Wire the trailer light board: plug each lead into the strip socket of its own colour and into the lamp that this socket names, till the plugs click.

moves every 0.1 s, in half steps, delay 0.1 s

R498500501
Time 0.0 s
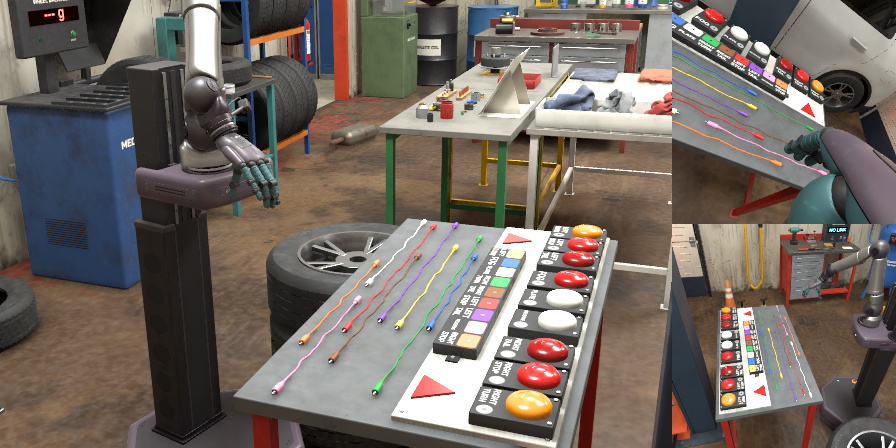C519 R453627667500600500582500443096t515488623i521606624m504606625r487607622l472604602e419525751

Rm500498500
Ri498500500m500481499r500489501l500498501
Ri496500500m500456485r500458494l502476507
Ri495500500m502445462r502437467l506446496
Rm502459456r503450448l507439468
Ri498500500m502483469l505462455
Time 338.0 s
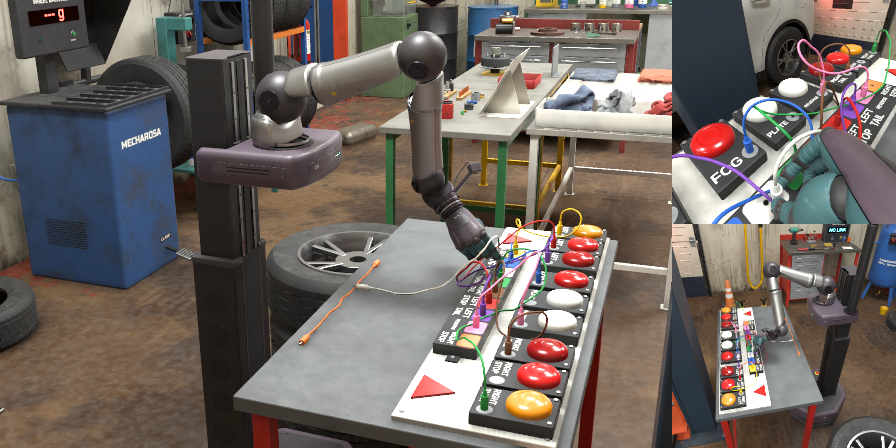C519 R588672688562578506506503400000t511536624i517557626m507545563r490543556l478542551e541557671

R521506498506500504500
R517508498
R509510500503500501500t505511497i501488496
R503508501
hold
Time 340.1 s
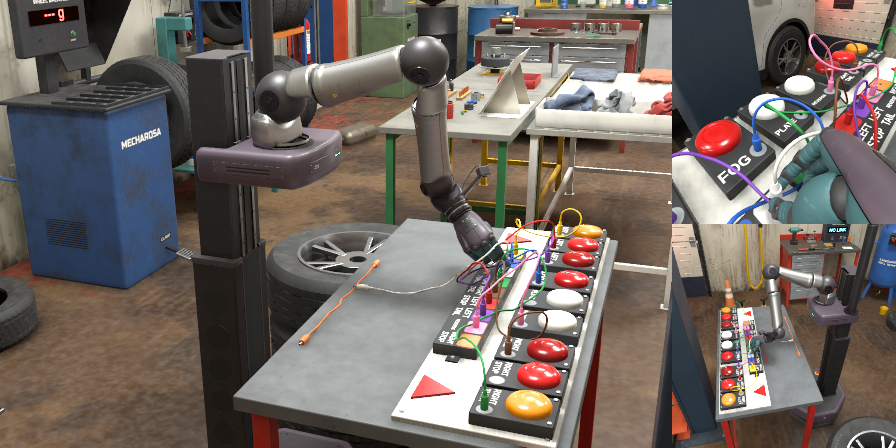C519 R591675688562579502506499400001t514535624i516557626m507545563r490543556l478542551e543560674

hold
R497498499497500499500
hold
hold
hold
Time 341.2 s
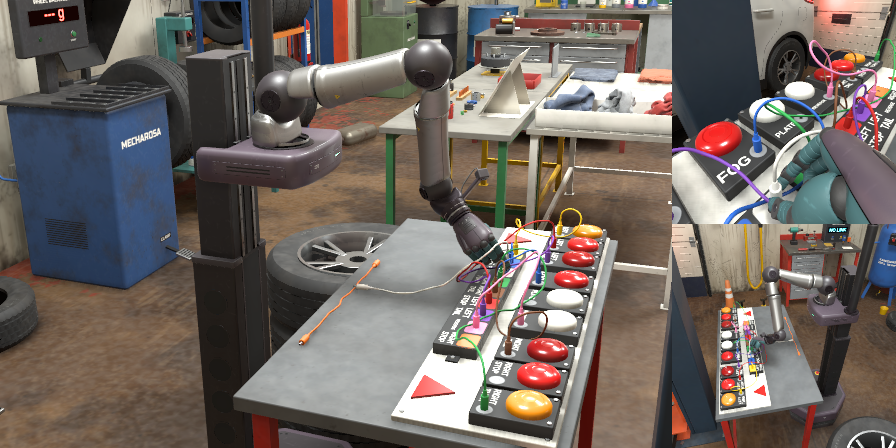C519 R591676688562578499506494400001t516535624i516557626m507545563r490543556l478542551e545563676

Rt501517494i503483493
Rt500519493i503480492
R497506499t500522492i503478491
Rt501524490i505476489
Rt501525490i505475488
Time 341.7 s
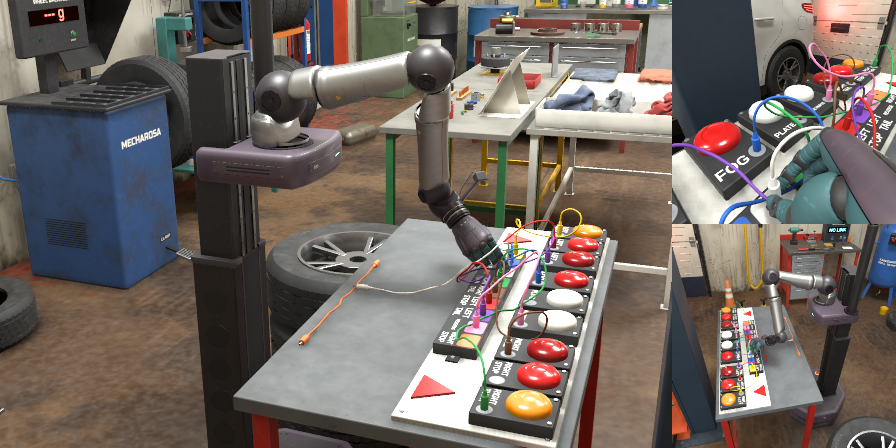C519 R591677688562578496506491401000t518537624i518557626m507545563r490543556l478542551e546564678

Ri503474488
hold
hold
R494508501495500491500
R492510502491500482500
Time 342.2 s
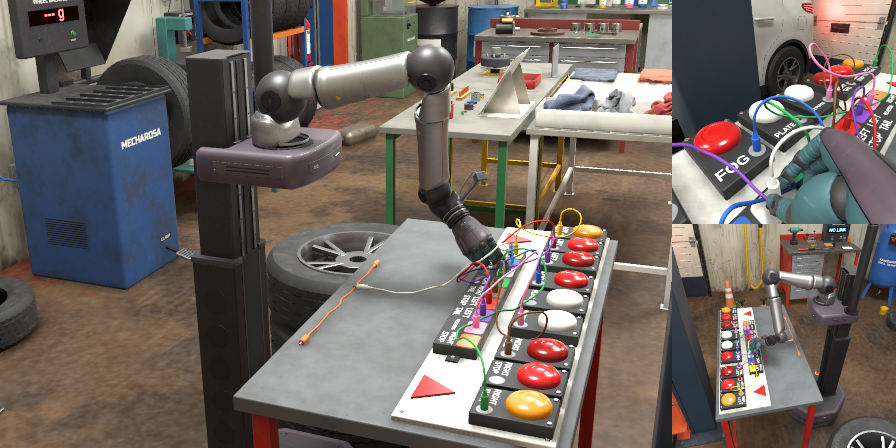C519 R591677688562578496506490401000t518537624i516557626m507545563r490543556l478542551e546564678

R490512503488500481500
R492512502489500488500
R496512502
R496510500495500498500
hold
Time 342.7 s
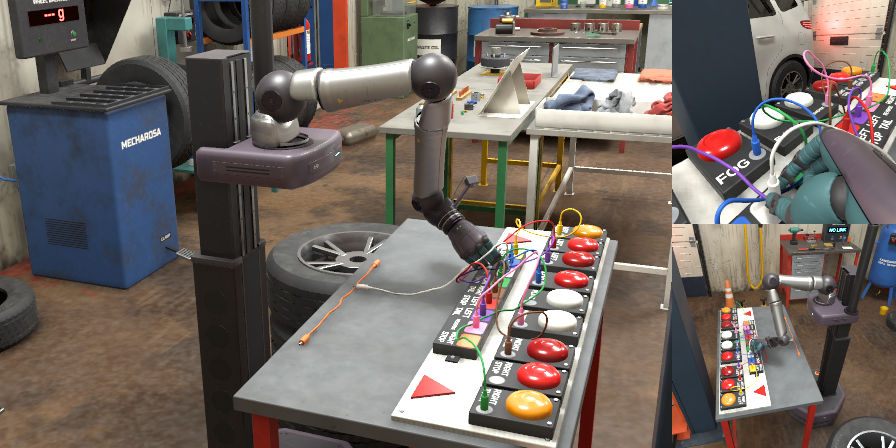C519 R590677688569571491504483401000t519538624i516558626m507545563r490543556l478542551e548569681

hold
hold
R502504499511500508500i505474488
R503500496520500512500t498516493i504481492m500500502r500499502l500499501
R506496495527500518500t496502498i501496497m500499504r500499504l501498505
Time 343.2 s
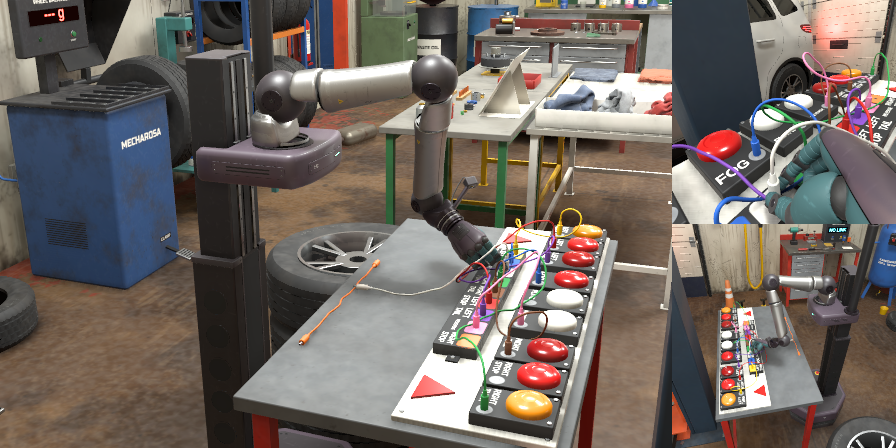C519 R590677688569572492504484401000t519538624i516558626m507545563r490543556l478542551e547568680

R508492494529500517500t496491500i499507499m500497508r501497507l501498508
R504476495522500513500t495491501i497509500m500499509r500498507
R501464497t497491501i497509500m500498504r500499505l500499504
R497464499i498504500m500500502r500500502l500500502
Rt500499500i499500500m500501502r500500502
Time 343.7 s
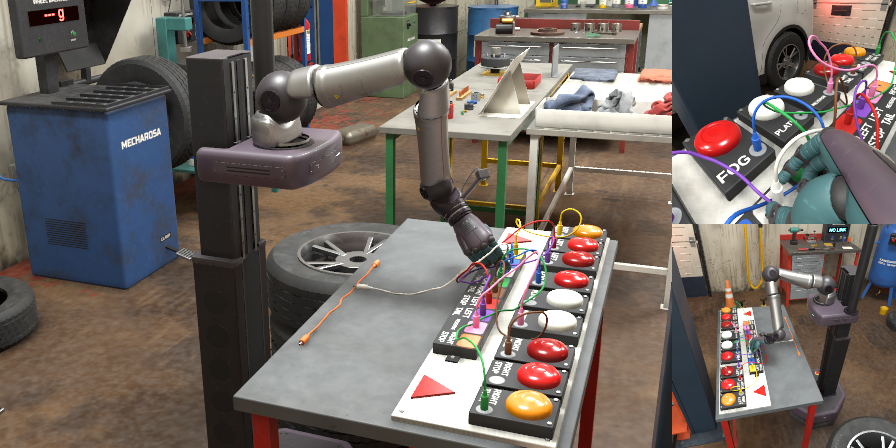C519 R591674688562579503505500400012t515527624i515567625m507542572r490540565l478539559e542558674

Rm500501502
hold
Ri500499500
hold
R498498496t500505500i500495500
R499498494
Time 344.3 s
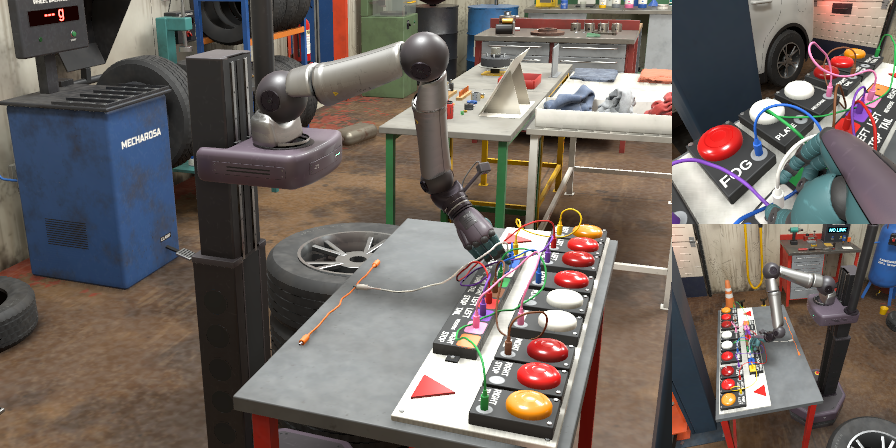C519 R591672688561579503505500400011t515528624i515565625m507543574r490540566l478539560e542557673

Rt500505500i500495500
Rt500505500i501494500
Rt500504500i501495500
Rt500505500i501494500
Rt500505500i500494500
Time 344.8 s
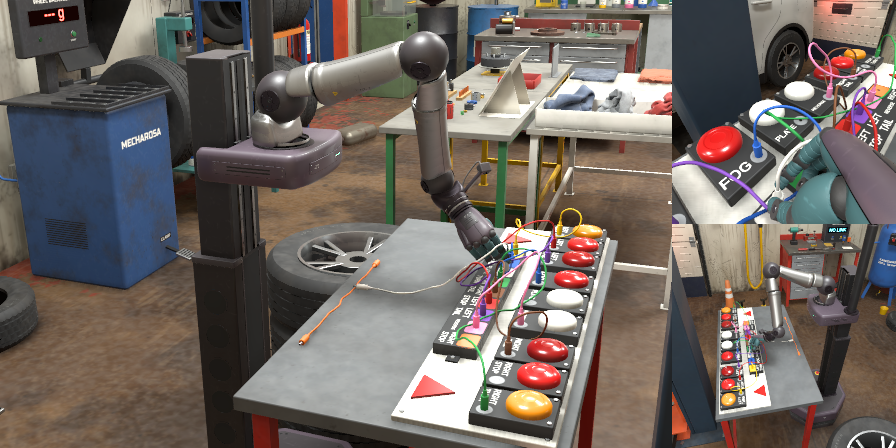C519 R591672687561579503505500400000t515535625i516557626m507543574r490540566l478539560e542557673

Rt500503499i500497499
Rt500508497i501492497m500500499r500500499l501500499
R496502505t501512496i502488495m500500497r500500497l501500497
R494504505497500499500t502516495i503484494
R495508507m500500497r500500497l501500497
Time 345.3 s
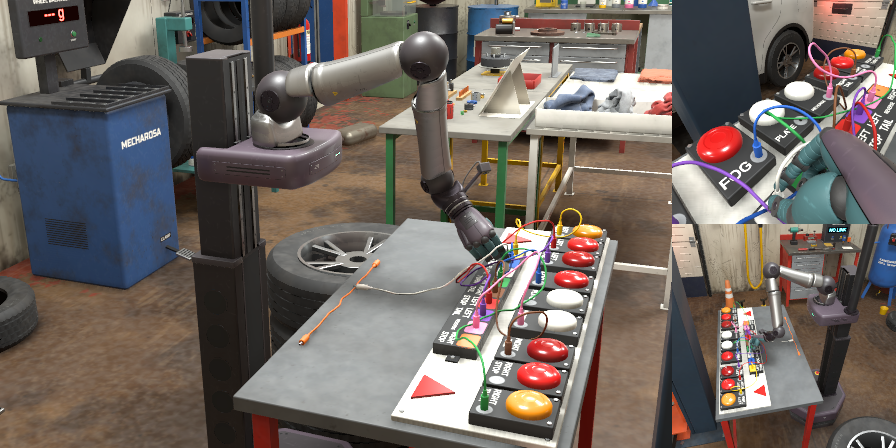C519 R591672688562579503505500400000t515537624i516555625m507543572r490540564l479540557e542557673

R496512505496500500500t501516495m500500497r500500497l501500498
R497514504496500500500i502485494m500500497l500500498
R496518502496500500500m500500497r500500497l500500498
R496522502496500500500
R496524502496500502500m500500497r500501497l500501498
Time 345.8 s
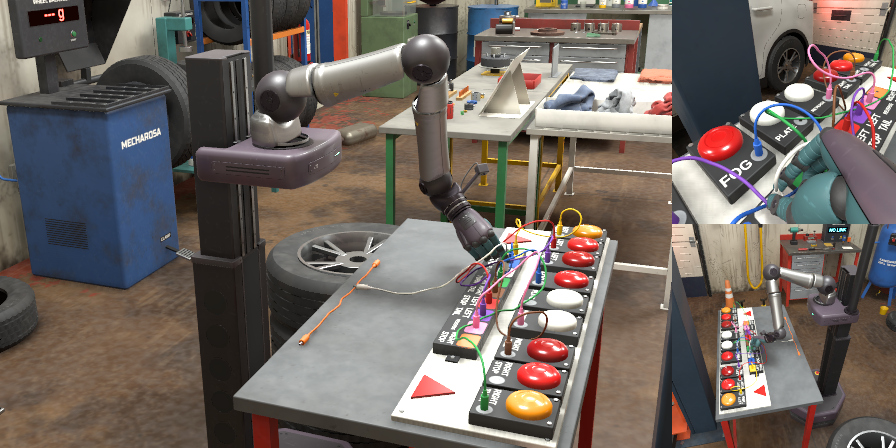C519 R591673688563578500505496400000t517537625i517554625m507543567r490540560l479540554e543559675

R496526502495500503500t499510497i501491497m500500497l500501498
R498522501t499509497i501492497m500501498r500502499
Rm500501501r500501501l500500501
hold
hold
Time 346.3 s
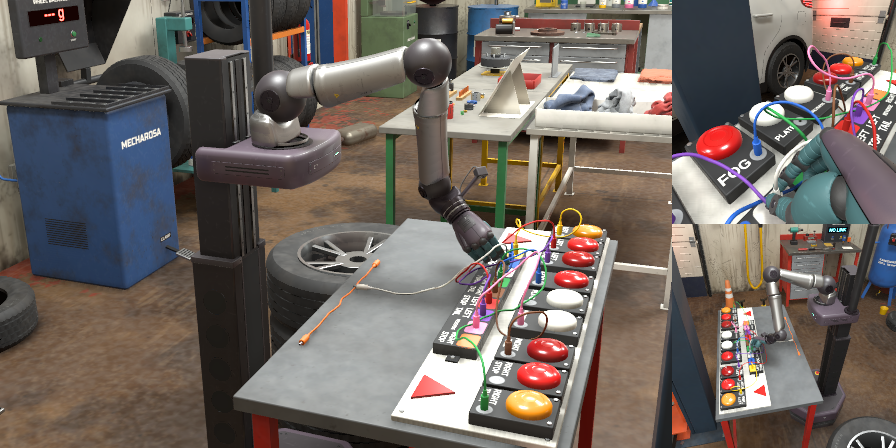C519 R591674688563578498505493400000t518537625i517555625m507544566r490541559l478540554e545561677

R498506501504500503500i501492498m500500502r500500501l501500501
R497494499508500503500t497504499i500496499r500500502l501500502
R497492499511500503500t497497500i499504500m500499505r500499504l500499504
R497494499513500503500t498491500i499510500m499499507r500499505l500499504
Rt498491500i499511500r500499505l500499504
R493494499i499508500m500500502r500500502l500500502
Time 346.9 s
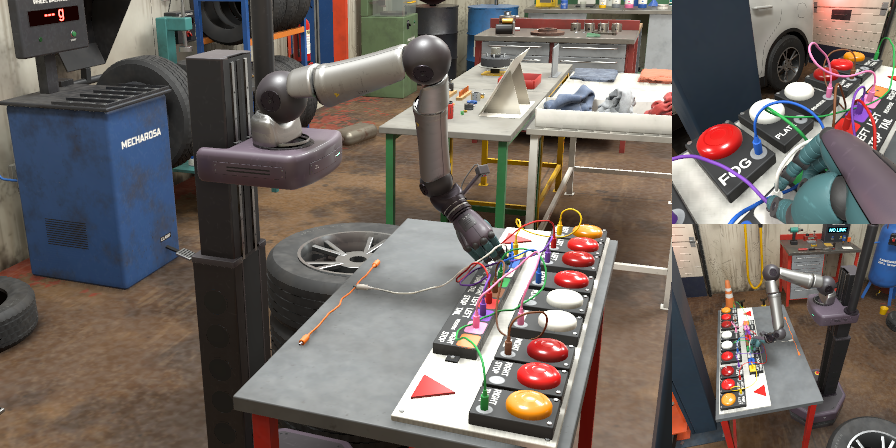C519 R591674688561579502505499400006t516532625i516561626m506543573r491540564l479539558e543558674

R480484497i499503500m500500501r500500501l500500501
R464470496
R445448494
R428432496
R415428496e460434482
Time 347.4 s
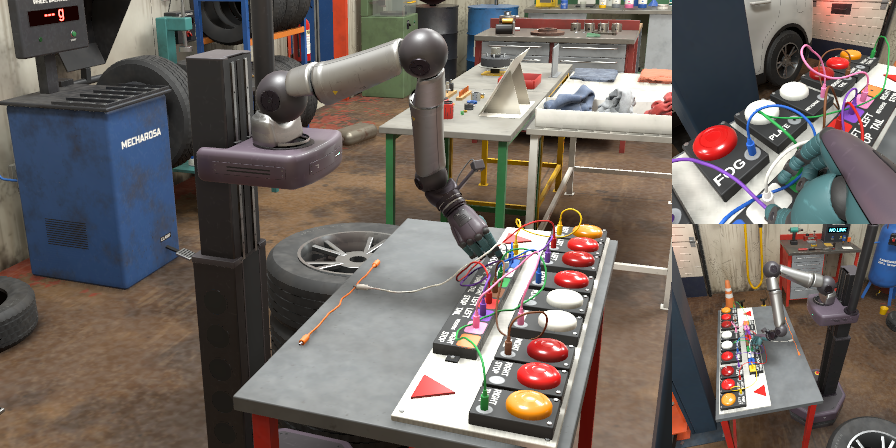C519 R585668688561579503505500400013t515527625i515566626m506543575r491540566l478539559e539552673

R409432497
R411448498
R425464498
R448480500
hold
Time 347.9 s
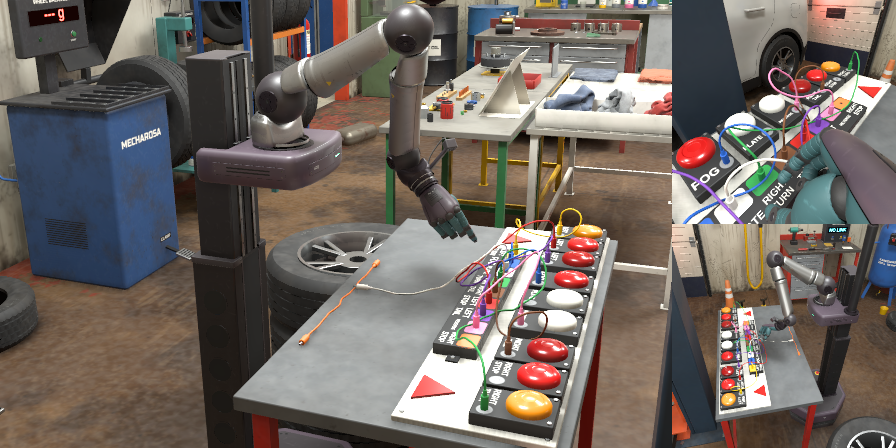C519 R569657687561579503505500400013t515527625i515566626m506543575r491540566l478539559e533542670

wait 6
R498500501
hold
hold
R487498500502502508500
R474498502502504517500
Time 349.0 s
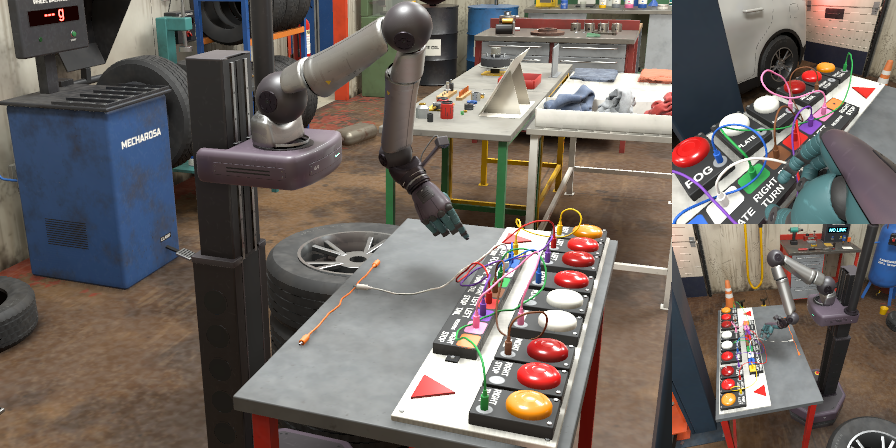C519 R567657688561579503505500400013t515527625i515566626m506543575r491540566l478539559e533542670

R461498502502508530500
R453500501502510539500
R446502500502512548500
R440506501503512550500e479470499
R436508501504514552500e484482495
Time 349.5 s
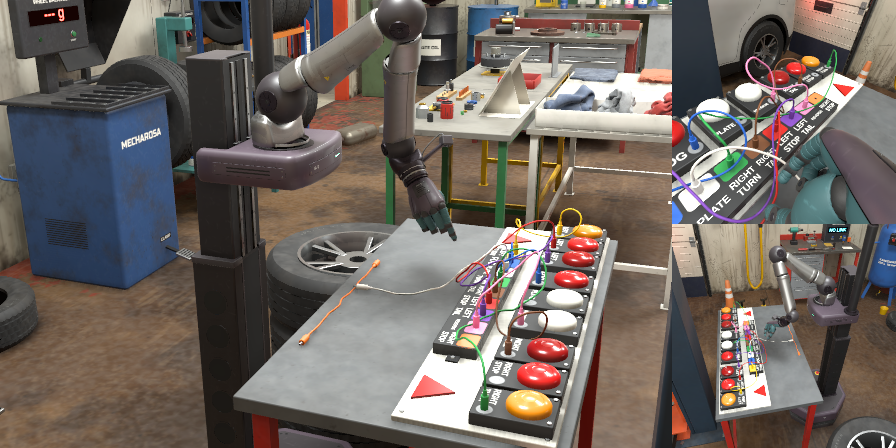C519 R558657688541591501499502400013t515527625i515566626m506543575r491540566l478539559e529535672

R431512501504514552500
R428516501504514552500
R426520500504514552500
R425522498503514550500
R425524498503514550500
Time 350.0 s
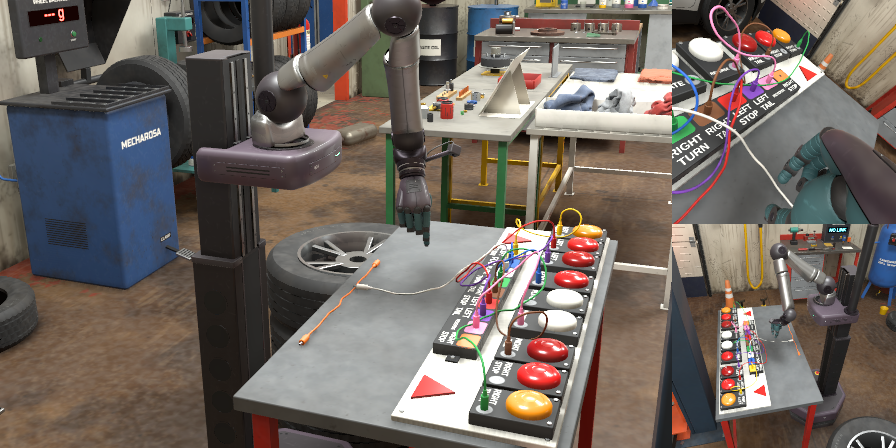C519 R543661688507600501488502401013t515527625i515566626m506543575r491540566l478539559e528535670

R425526498503514550500
R425528498504514552500
R427532497504512552500
R431534497504512552500
R436536497503514550500
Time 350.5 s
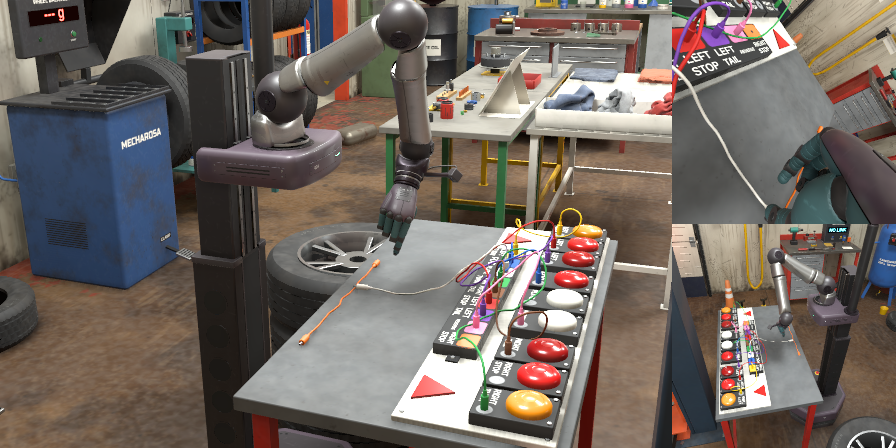C519 R527666687473596504479498402013t515527625i515566626m506543575r491540566l478539559e532544667

R442536496503514550500
R446538496503514550500
R453538497504514552500
R461540498504514552500
R470540498503512550500
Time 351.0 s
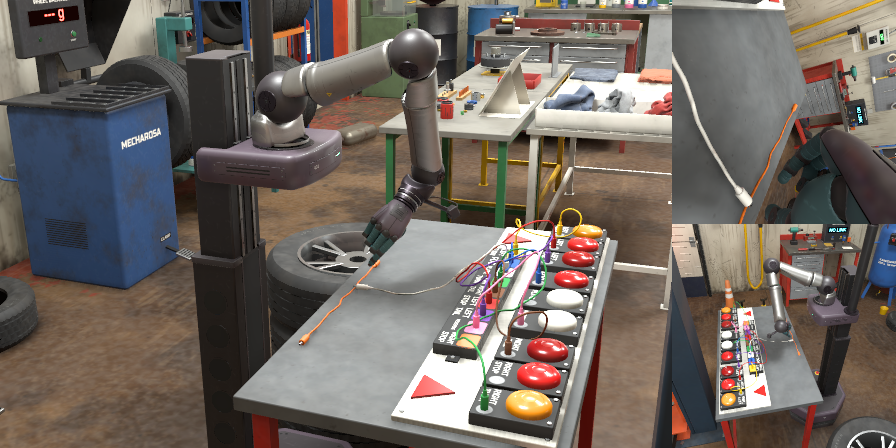C519 R515673687442581511471492405013t515527625i515566626m506543575r491540566l478539559e537560664

R477538498503510541500
R486534498502508530500
R490522498
R495512498500502509500
hold
